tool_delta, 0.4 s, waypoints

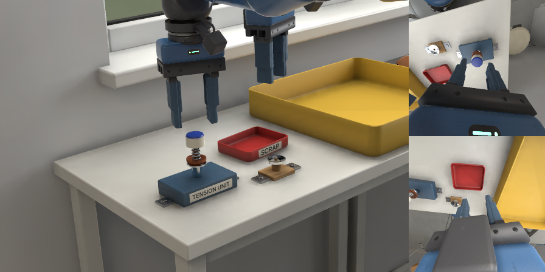R 102 328 1170, 0 100 0, 54 0 84, 40. L -34 343 999, 0 100 -1, -97 0 -26, 46. Base. Camera 472, -2 35 94, 100 5 0

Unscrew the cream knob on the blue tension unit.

R500500500 L500500534500499500500 B500500500
